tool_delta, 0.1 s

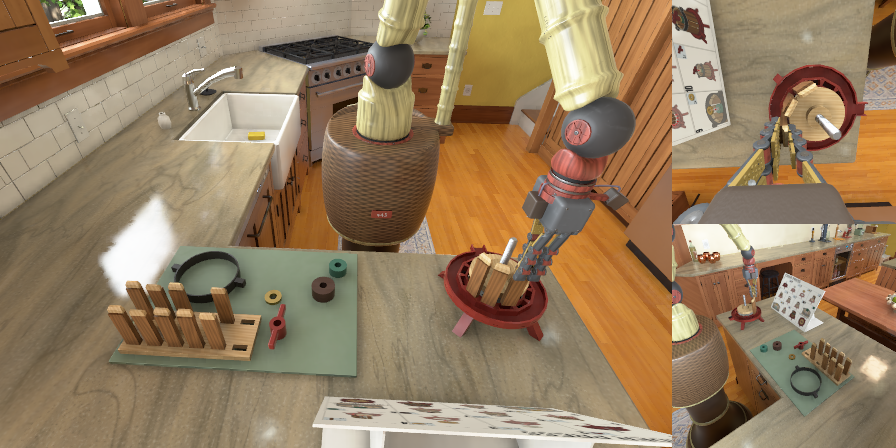R 367 461 457, 0 100 0, 5 0 100, 10. Base. Camera 653, 1 62 79, 100 -1 0

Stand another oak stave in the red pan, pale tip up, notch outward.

R499501504500500500490 B500500500
